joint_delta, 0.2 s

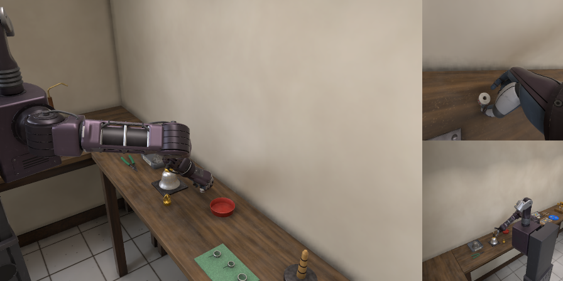R joints 84 36 -127 93 -150 58 -33, 567 -191 31, 26 23 -94, 67 -74 0, 24, tips 13 14 104, 13 64 105, 6 37 62, -8 34 55, -18 33 50. Torso joints 698. Base. Camera -146 -967 768, 62 64 -46, 72 -69 1

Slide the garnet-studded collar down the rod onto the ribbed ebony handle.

R475481504465491488507494t500504500i500496500m500500500r500500500l501500499
